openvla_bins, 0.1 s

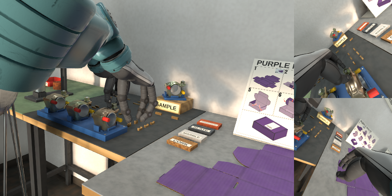R -28 41 578, -5 96 26, 81 -11 57, 16, tips 15 31 124, 21 62 125, 4 63 125. L -114 16 843, -6 96 26, -53 19 -83, 14, tips 15 -26 124, 16 -67 125, 6 -43 74. Base. Camera 335, 6 -97 -25

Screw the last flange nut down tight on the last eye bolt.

128 128 128 128 128 128 44 128 128 128 128 128 128 128 128 128 129 128 128 128 124 127 27 128 124 128 128 131 128 128 128 128 128 128 128
